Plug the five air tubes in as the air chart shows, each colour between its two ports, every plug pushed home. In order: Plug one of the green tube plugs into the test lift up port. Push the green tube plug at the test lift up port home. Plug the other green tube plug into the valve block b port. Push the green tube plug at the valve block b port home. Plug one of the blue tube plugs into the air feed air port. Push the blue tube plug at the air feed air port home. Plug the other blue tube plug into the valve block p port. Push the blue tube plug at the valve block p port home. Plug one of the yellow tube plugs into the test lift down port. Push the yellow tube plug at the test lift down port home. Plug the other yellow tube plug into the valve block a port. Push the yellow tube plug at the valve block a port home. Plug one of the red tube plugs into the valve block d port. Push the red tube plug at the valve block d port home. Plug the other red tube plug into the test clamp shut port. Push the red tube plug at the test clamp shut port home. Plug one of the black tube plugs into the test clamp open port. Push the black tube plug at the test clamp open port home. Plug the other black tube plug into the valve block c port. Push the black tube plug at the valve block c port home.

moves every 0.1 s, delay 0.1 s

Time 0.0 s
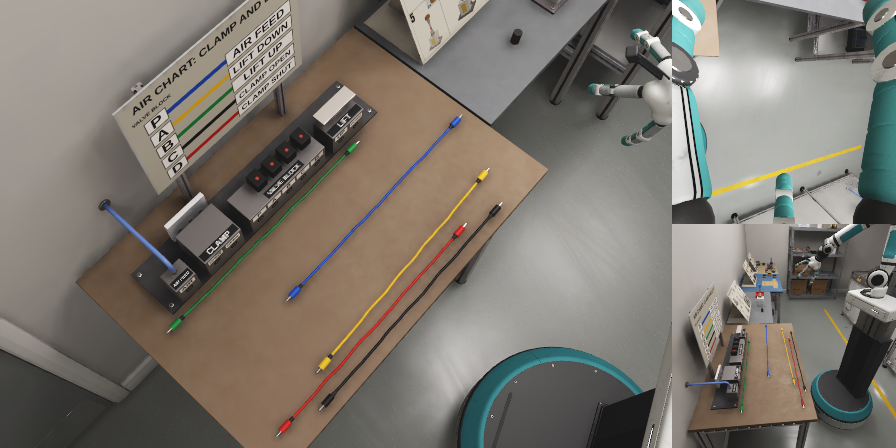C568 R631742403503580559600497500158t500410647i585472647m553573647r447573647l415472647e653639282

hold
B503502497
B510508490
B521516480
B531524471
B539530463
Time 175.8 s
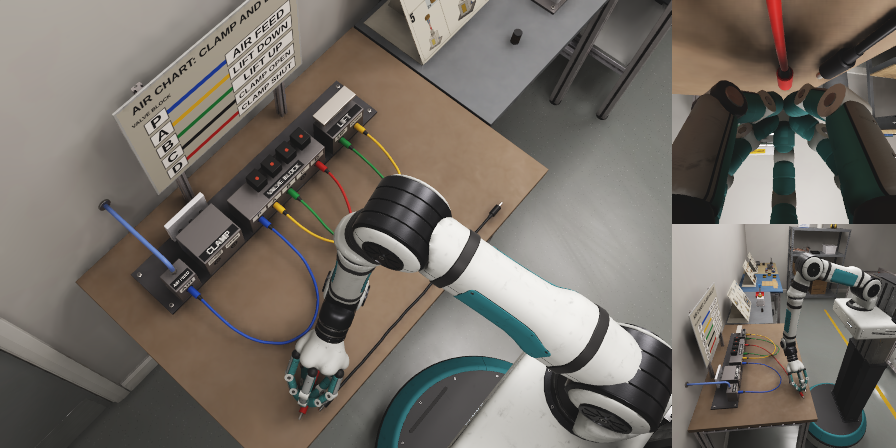C568 R487843293470569434531441425015t500484646i514495645m509512646r491512646l486495646e523699325

R501495501t500493500
R501496501
Rr499502500
R502501500i501500500l499500500
R502504500
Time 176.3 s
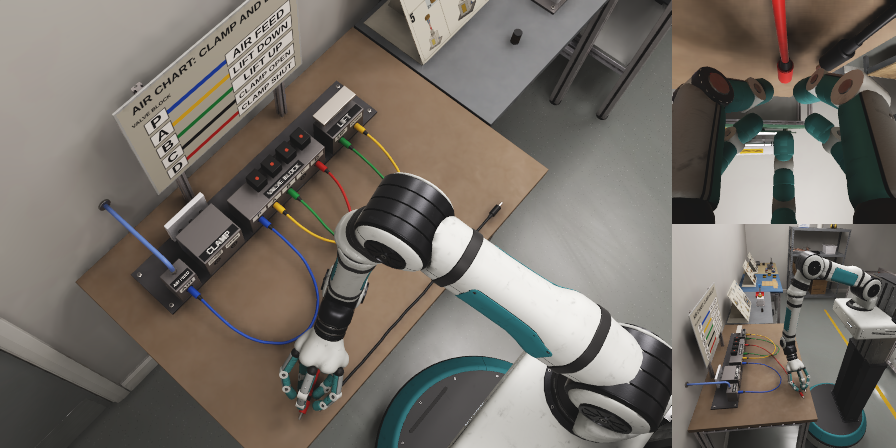C568 R487841294471569434531441425037t500473647i525491646m516521647r484521646l475491647e523698325

R501508499
R500510499
R501510499
R501507499t500502500i499501500m499498500r501499500l502501500
R501505499t500502499i498501499m498497499r501498499l502501499
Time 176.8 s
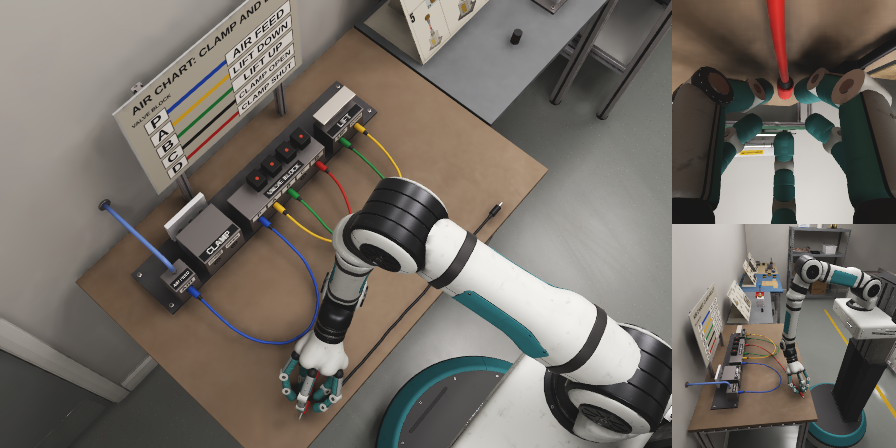C568 R487846293471569434531441425038t500473647i525492646m516522647r484522646l474492647e522702325

R501503499t500506498i492503497m495493497r505493497l508503497
R500502498t500502500i498501500m498498500r501498500l502501500
R500502497t500503501i497501501m498497501r502498501l503501501
R500502497t500502502i499500502r501499502l502500502
R501502499t500504501i497501501m498497501r502497501l504501501
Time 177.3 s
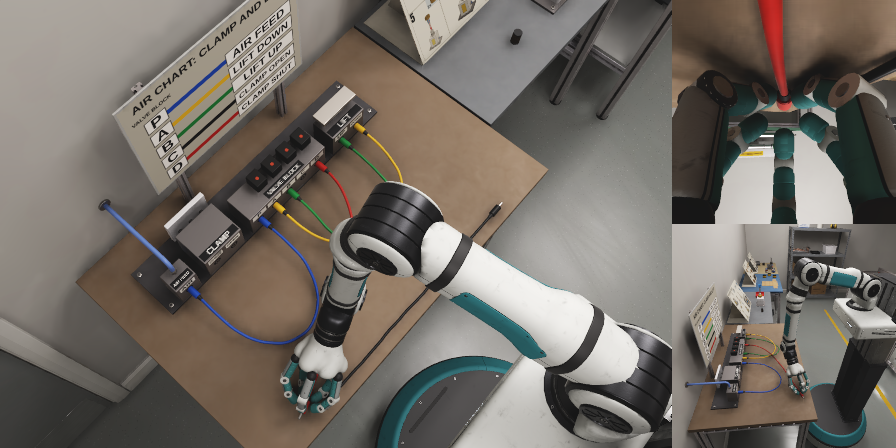C568 R487848292471569434531441425029t500478646i521493646m513517646r487518646l479493646e521705325

R501502500t500504500i496501500m497495500r503496500l505501500
R502502499t500504500i496501500r503495499l505502499
R502502499t500501500i499499500m498497499r501498499l503501499
R502500499t500504498i494500497m495494495r504494496l507502496
R502496499
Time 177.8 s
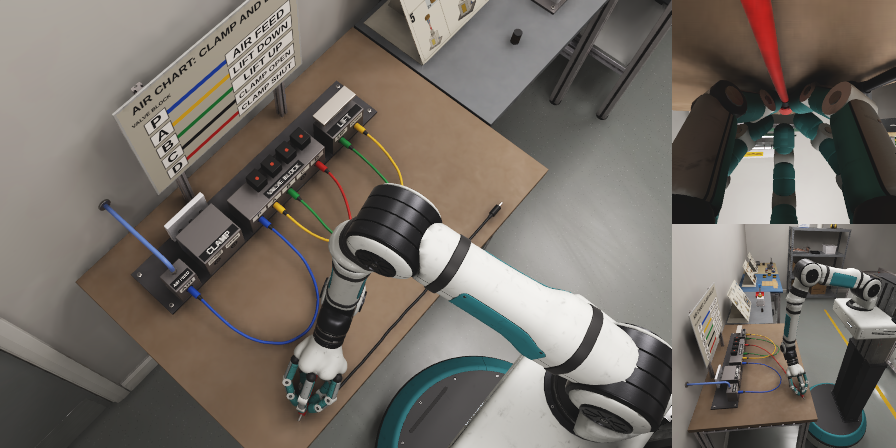C568 R486849292471569434531441425016t500484646i517497646m510513647r490514646l484495646e520706325

R501492500t500505498i493500497m496495497r504495497l507502497
R501486500
R501482500i493500497
R501487500t500504497i492500496m497497498r503497498l503502498
Rt500505498i491500496m497496498r503496498l504502498
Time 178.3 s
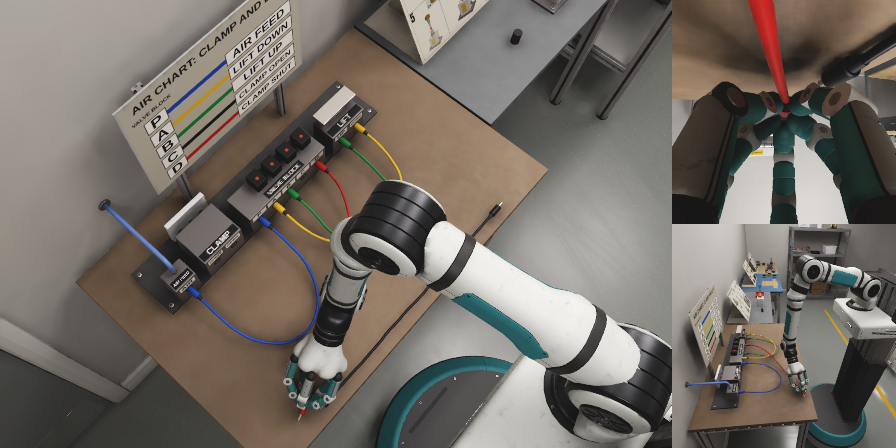C568 R486844292471569434531441425008t500486646i516498645m506508644r493510644l490496644e521701324

hold
R501499500
hold
R501498501t500504498i492499497m498498499r502497499l502501499
R499494504499503500500i493499497r502498499
